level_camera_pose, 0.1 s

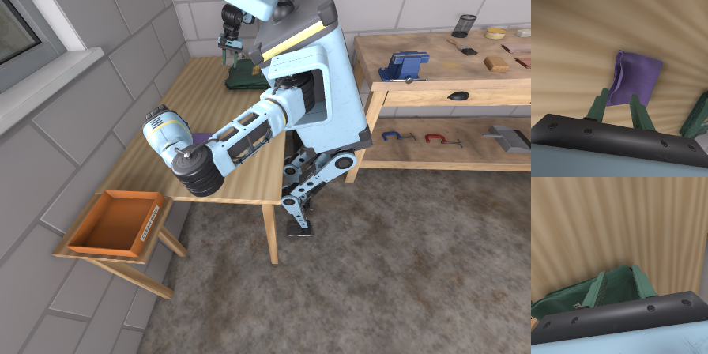R -222 490 1161, -26 97 3, -96 -26 11, 44. L -365 590 677, -1 91 42, 11 -42 90, 38. Base. Camera 1481, -6 77 63, 100 8 0
R445623540474597503404474511044 L409647419499591542511458590038 B500500500

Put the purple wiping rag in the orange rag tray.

L410645424498595530511471595041
